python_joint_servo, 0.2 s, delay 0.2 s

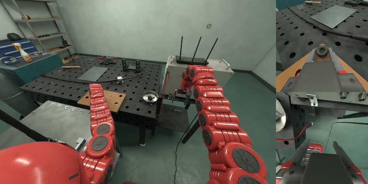R joints 19 35 -13 2 7 -36 9, 719 -158 106, 0 0 -100, 0 -100 0, 80. L joints 3 26 19 2 -10 -12 21, 748 648 49, 50 65 -57, 79 -61 0, 43. Torso joints 606. Camera 169 24 631, 73 19 -66, 25 -97 0
right.servo_j([0.330, 0.604, -0.229, 0.028, 0.114, -0.632, 0.151])
right.gripper.move(0.080)
left.servo_j([0.046, 0.454, 0.329, 0.043, -0.174, -0.215, 0.373])
left.gripper.move(0.043)
torso.move(0.606)

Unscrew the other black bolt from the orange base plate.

right.servo_j([0.326, 0.605, -0.227, 0.027, 0.114, -0.632, 0.152])
left.servo_j([0.196, 0.400, 0.331, 0.118, 0.448, -0.264, -0.258])
left.gripper.move(0.054)
